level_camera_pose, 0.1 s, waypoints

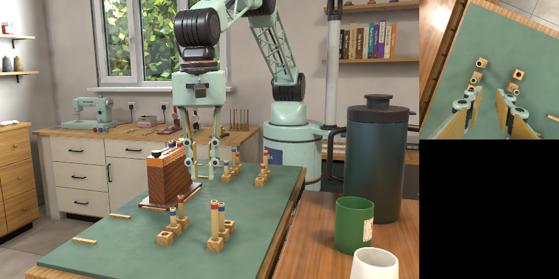R -24 258 876, 1 100 2, -99 0 10, 30. Base. Camera 453, -1 20 98, 100 3 0
R494565469501600502401500510030 B500500500

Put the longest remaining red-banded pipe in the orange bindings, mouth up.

R500569451500600500400500497030
